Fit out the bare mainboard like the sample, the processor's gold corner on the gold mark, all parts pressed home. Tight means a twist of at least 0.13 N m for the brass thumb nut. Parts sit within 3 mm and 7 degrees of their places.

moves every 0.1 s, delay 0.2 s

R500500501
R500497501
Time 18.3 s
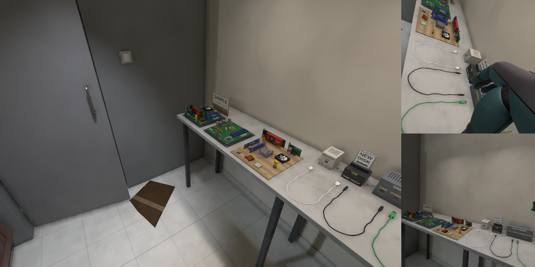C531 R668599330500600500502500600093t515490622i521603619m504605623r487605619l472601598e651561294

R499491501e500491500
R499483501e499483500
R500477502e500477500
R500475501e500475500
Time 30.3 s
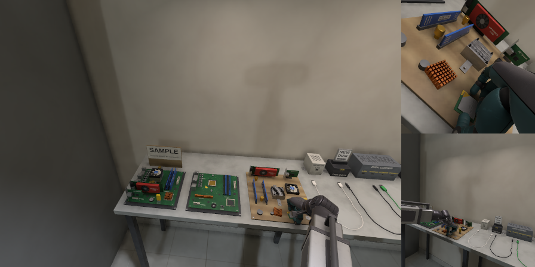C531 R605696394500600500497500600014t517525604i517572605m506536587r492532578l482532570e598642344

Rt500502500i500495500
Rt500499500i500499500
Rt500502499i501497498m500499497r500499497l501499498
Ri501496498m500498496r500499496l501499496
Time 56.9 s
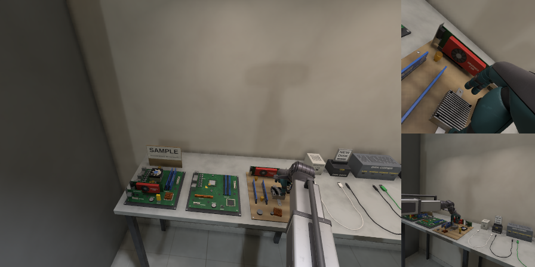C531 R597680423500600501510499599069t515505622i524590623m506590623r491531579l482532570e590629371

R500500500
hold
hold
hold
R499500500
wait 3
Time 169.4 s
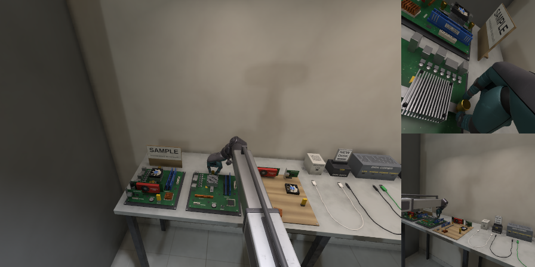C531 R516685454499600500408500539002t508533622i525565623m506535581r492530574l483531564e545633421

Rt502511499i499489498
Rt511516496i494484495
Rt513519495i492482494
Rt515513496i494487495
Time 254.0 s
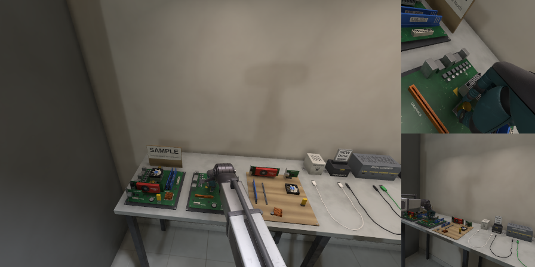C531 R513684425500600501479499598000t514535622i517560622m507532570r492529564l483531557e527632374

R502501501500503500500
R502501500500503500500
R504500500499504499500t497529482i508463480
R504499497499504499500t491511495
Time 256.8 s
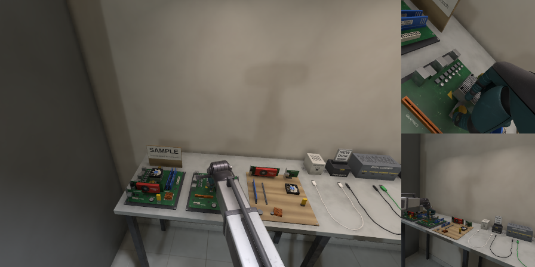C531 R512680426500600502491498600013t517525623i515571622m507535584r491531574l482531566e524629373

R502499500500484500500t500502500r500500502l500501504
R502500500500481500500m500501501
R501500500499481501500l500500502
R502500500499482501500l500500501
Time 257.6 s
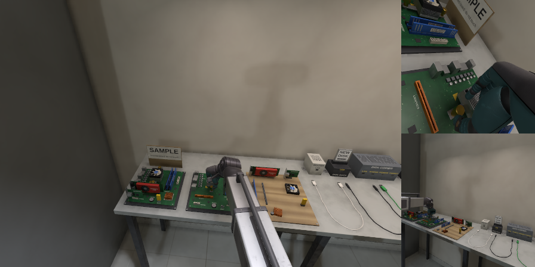C531 R513679425500600501444499583014t516525623i515571622m506536587r492531578l482532570e535628379

R502500500500482501500
R502500500500482501500
R502500500499482500500
R502500500499482500500
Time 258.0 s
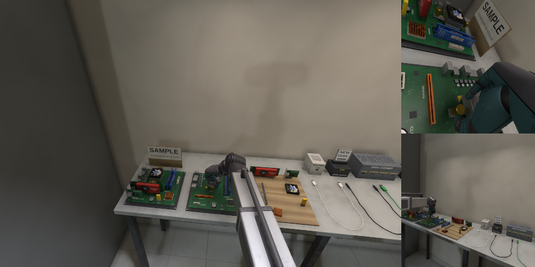C531 R513679425500600501426499567014t516525623i515571622m506536587r492531578l482532570e540628384

R502499500500485500500
R501499500500492500500
Rt499501499
hold
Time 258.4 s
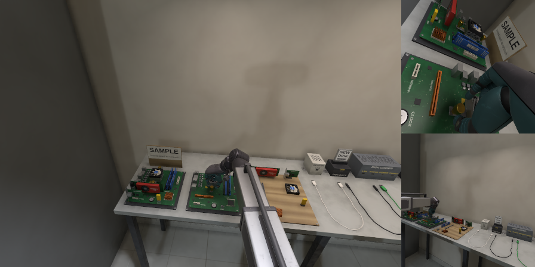C531 R514679425500600500412500547014t516525623i515571622m506536587r492531578l482532570e542628390

hold
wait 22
R501501500t500499500i499502500
R500503501t500502500
R500505501
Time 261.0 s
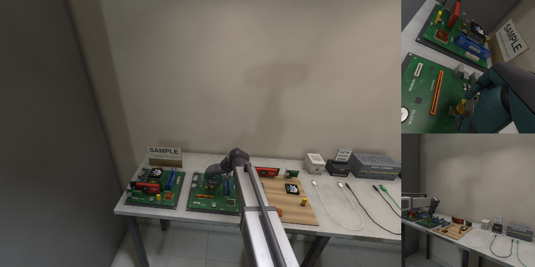C531 R514679425500600500412500547013t515526622i515571622m506536587r492531578l482532570e542628390

R500506502i499499500
R500507502i500496500
R500507501t501508498m500499499r500500498l500500499
R500506500t500500501i499505500m500500499r500500499l500500501
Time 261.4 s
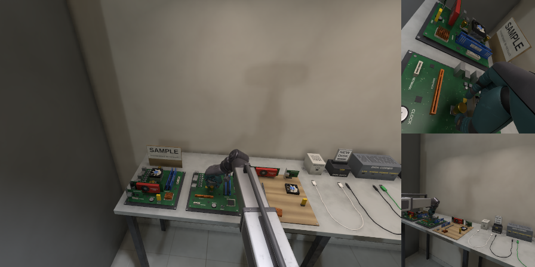C531 R513682425500600500412500547010t515528622i515570622m506536587r492531578l482532570e542631390

R501504501t500499501i499503500m500501500l500500501
R501502501i499501500m500500501
Ri500499500
hold
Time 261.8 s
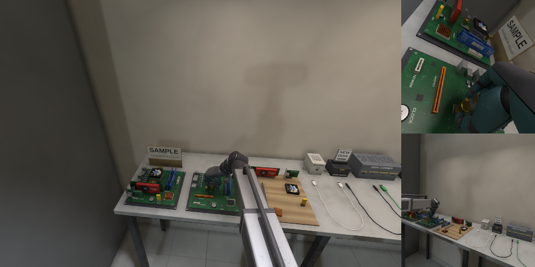C531 R513684425500600500412500547010t515528622i515572622m506536587r492531578l482532570e542632390

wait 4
Rt500502500
Rt500505500
Rt500505500i500504500
Rt500505500
Rt500505500i500505500
Rt500507497i500495499m500500498l501500499
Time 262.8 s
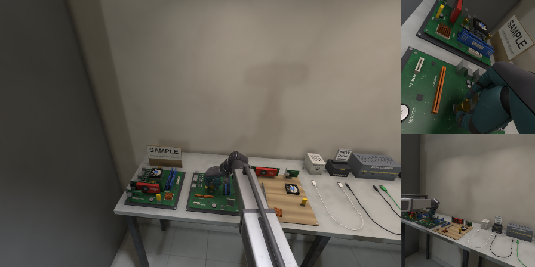C531 R513684425500600500412500547007t515532622i515574622m506536587r492531578l482532570e542632390

Rt502518492i502482497m500499496r500499496l501500497
Rt504529484i504469492m500498496l502499496
Rt505533481i504469489m500498496r500499496l502499496
Ri504475490m500498496r500499496l502499496
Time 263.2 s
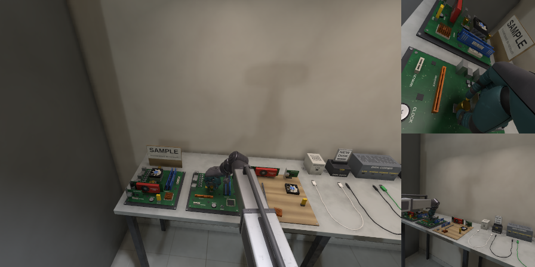C531 R514684425500600500412500547000t515537621i516564621m506535584r492531575l482532568e542632390

Rt505533481i501474489m500498496r500499496l501499496
Rt506533480i495478490m500499496r500499496l501499496
R498499503500504500500t506531481i494481492m501499496r500499496l501500496
R499499504500508500500i497479492m501499496r500499496
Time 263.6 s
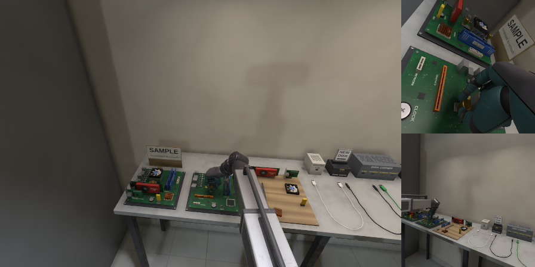C531 R514684425500600500412500547000t513538620i525557620m506533580r492530572l483530563e542633390

R499499505500509500500m500499496r500499496l500500498
R499499505501509500500m500499496r500499496l500500498
R501499506501509500500i500481491m500499496r500500496
R502499507501510500500
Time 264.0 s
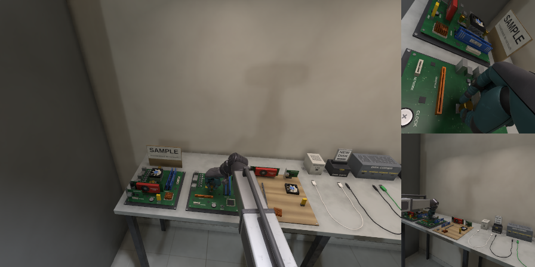C531 R513684424500600499417501556000t509537620i520555620m507533576r492528568l483530559e540633387

R503499508501510500500i502482491m500500497r500500497l500501499
R504498508501510500500
R505498508501510499500
R505499508501510499500m500500498
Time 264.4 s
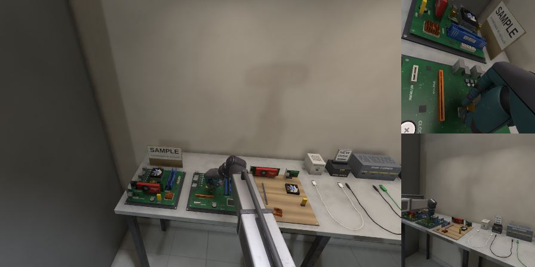C531 R513684424500600499426501568000t510537620i518554619m507532572r492528565l483531556e539633384

R505499508501510500500
R505499508501510500500
R506498507501510499500t506534481i502480490r499501498
R507498507501510499500
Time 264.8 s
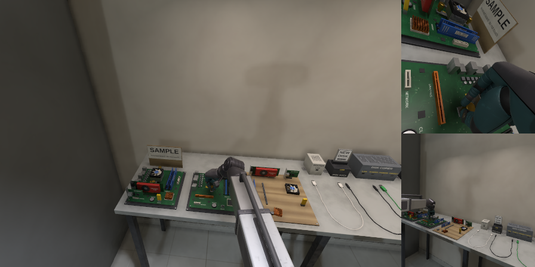C531 R512684424500600499437501577000t518542619i518552619m507532570r492528564l483531556e536633381

R506498507501510500500
R506499507501510500500
R506500507501510499500i502480490r500500499
R506500507500510499500t503531481
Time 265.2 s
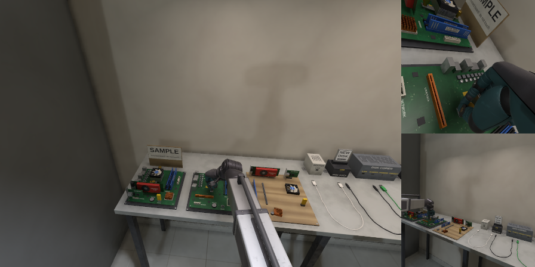C531 R513684424500600500448500585000t518543620i520552619m507532570r492529564l483531556e534632378

R507500507500510499500t497497502i495516504m499504517r499502514l499501515
R508500507501509499500i497514504
R508500506501506499500i497513503
R508500505i498507501
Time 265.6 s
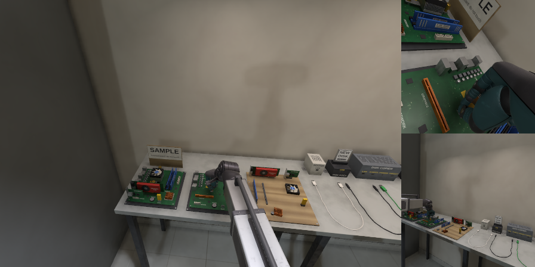C530 R514681424500600499461501592000t516540621i518551619m506533579r491529572l482531564e532630375

R508500505i498504501
Ri497511503
Rt498491500i497513503
R505500502t498486499i497519503
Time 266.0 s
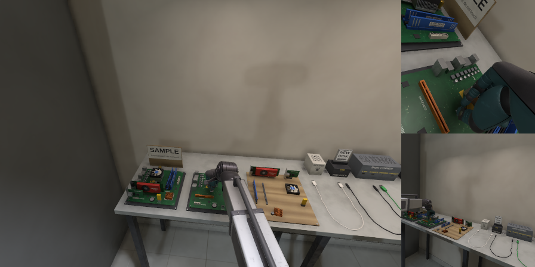C530 R514681424500600499464501593000t517538622i518553620m506536586r491531578l481532570e531630375

R502500501t498486499i496521503
R501501501t499495500i495518501
Ri498502500
R501500500500499500500t501502501i501495500
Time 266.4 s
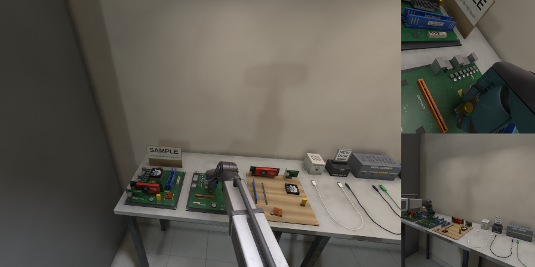C531 R513684425501600500462500593014t514525622i515572623m506536587r491531578l481532570e531632376

R503500502500497501500i501494500
R504500503500496501500t501501500
R504500502500497500500
R504499502500497500500
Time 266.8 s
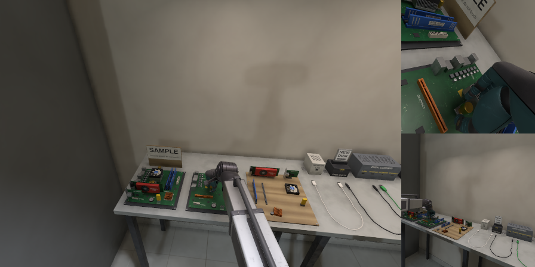C531 R512684425500600500459500591010t515527622i515568623m506536587r491531578l481532570e531632376

R503499502
R502500501500499500500
hold
hold
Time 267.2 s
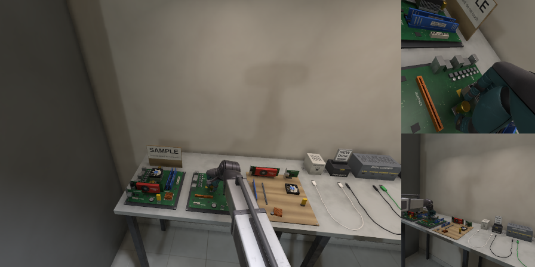C531 R513684425500600500456500590010t515527622i515568623m506536587r491531578l481532570e533632377

Rt500502500i500497500
R501500501500499500500t500505500i501494499
hold
Rt499505500
Rt500505500i499505501
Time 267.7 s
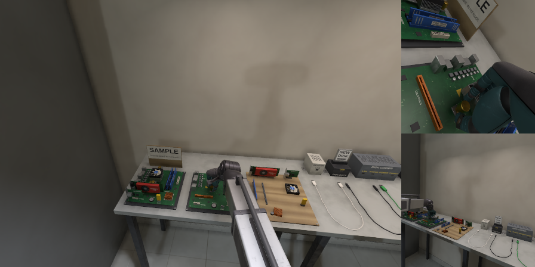C531 R513684425500600500455500589004t515531622i516563622m506536587r491531578l481532570e533632377

Rt500501500i499506501
Rt501513495i501492498m500499498r500500498l501500499
Rt503525488i504475493m501498496r501499496l502500497
Rt505533482i506467487m501498496l502500496
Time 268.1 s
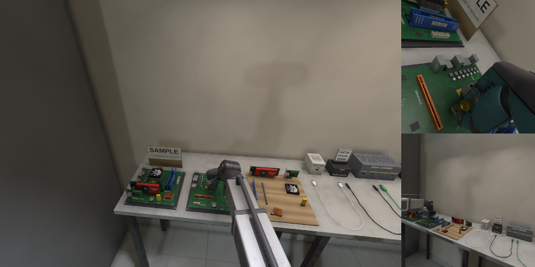C531 R514684425500600500455500589000t515534622i516563622m506536586r491531577l482532569e533632377

Rm500498496r500499496l502500496
R500499501500503500500t505532482m500498496r500499496l502499496
R500499501500507500500m500499496r500499496l501499496
R501499501500508500500m500499496r500499496l501499496
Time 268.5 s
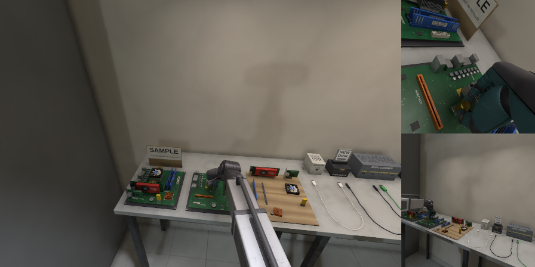C531 R514684425501600500458500591000t514536621i516562622m507533580r492530573l483531564e533632377

R501499501500508500500m500499496r500499496l501499496
R500499501500508500500m500499496r500499496
R500499501500509500500m500499496r500499496l500500498
R501499501500509500500m500499496r500499496
